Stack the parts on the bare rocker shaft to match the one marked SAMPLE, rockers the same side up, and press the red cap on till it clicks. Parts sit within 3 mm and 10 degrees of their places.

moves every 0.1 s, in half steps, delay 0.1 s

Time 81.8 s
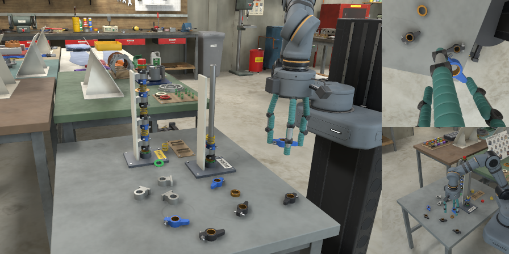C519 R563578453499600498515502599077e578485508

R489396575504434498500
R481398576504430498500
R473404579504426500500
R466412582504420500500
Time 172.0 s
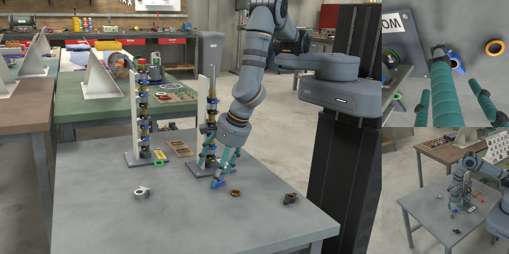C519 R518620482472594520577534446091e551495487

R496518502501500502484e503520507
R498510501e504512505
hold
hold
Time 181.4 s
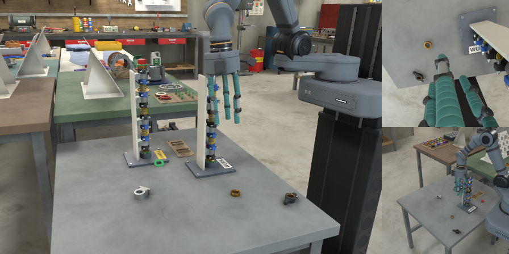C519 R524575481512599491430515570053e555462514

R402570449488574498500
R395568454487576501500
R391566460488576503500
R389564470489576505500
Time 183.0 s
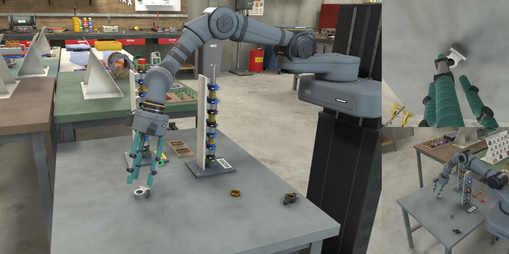C519 R461613462478594473559534573053e519506498

R497520497500494500500
R493540494500490500500
R492546492500492500500
R493538490
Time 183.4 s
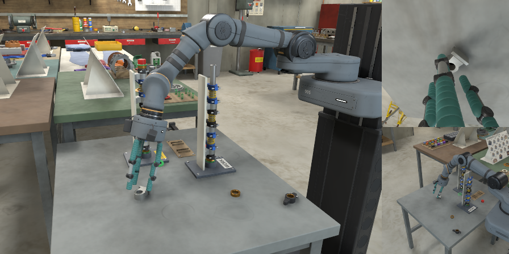C519 R460619461480594473556534576053e517510497

R497526493
R498516496500500500483
hold
R498502501
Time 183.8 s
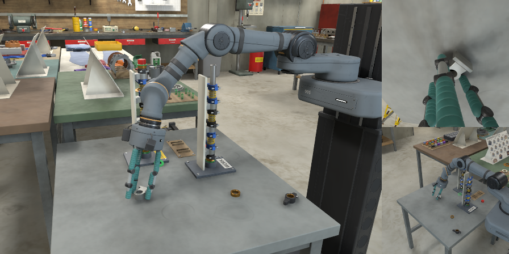C519 R459624460481594472555534576050e517517496

hold
hold
hold
R500496500500500500493
R501470502500498500500
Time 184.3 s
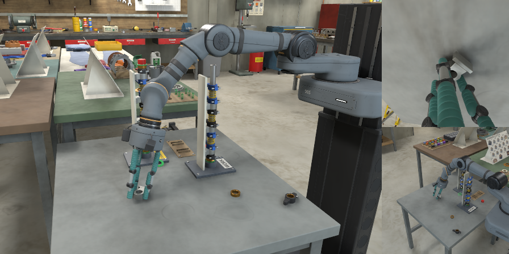C519 R459624460480594472555534576039e517518496

R506438504500494500500
R520412515500478500500
R534396524500460500504
R546390535499446498500
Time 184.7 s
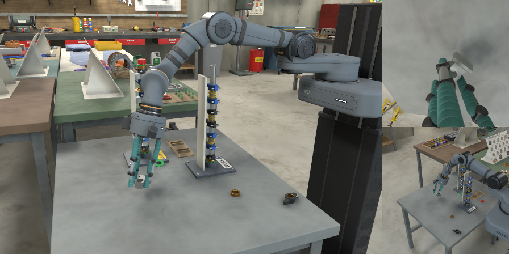C519 R461612461481594471548534581038e518507499

R554392540498438496500
R558394543500434496500
R558394543500434496500
R558394543500432496500
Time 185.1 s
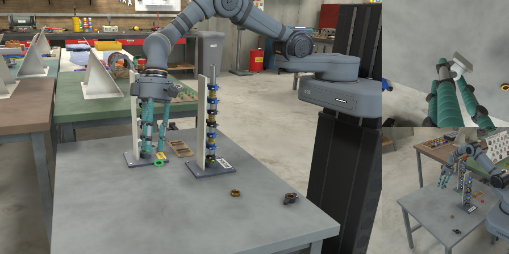C519 R471588470495594466509534594038e524489510

R558396544500430496500
R562398547500428496500
R563400551500424496500
R567404554501420497500
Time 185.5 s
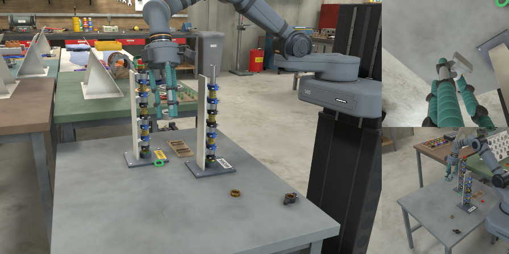C519 R484565480513594469461534586038e530480517

R568406558501418497500
R571410559502414495500
R572414560502412495500
R570424557502412495500
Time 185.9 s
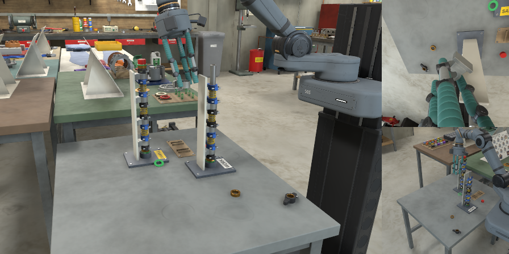C519 R499544493527594482418533547038e535473520

R568434556502416495500
R559450546502432495500
R547468534503450497500
R528486519503470497500
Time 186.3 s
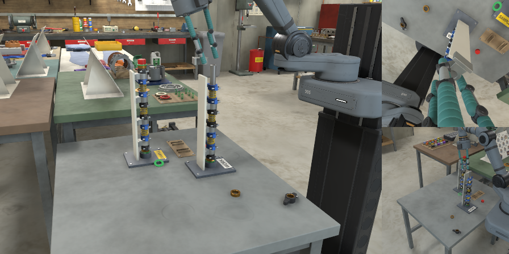C519 R513529505533594502406533493038e544466520

hold
hold
hold
hold
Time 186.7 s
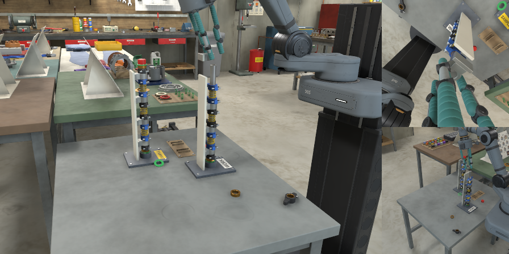C519 R516528507534594507408534481038e547464519

hold
hold
hold
hold
hold
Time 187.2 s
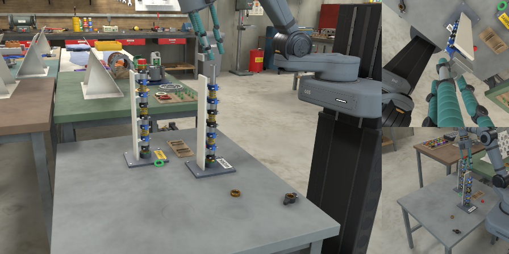C519 R516528507534594507408534481038e547464519

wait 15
R512506512
R521512524
R519512524498500501500
R512510517
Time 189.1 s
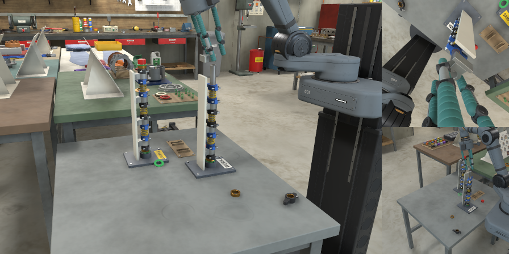C519 R518529509534594507408534481038e550463522

R505512507
R501514502
R500522500
R500532500
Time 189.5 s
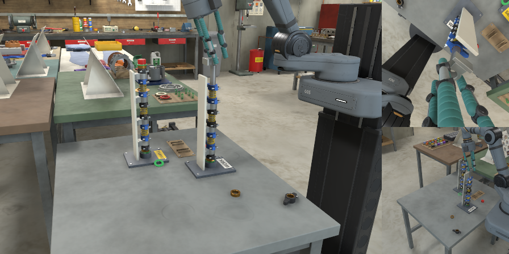C519 R520532512534594507408534481038e551462524

R500552500e493508509
R500566500499500503500
R500546500495500518500
R502518499493500534500
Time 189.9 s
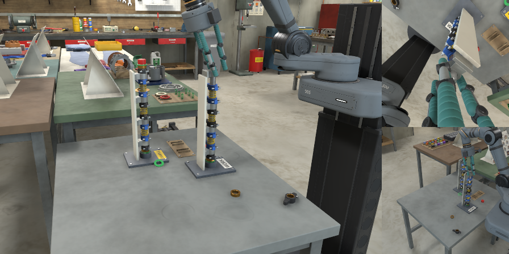C519 R520543512534594507408534481038e550463525

R503504501491500541500
R503508501492500536500
R500514500495500524500
R498516501497500514500
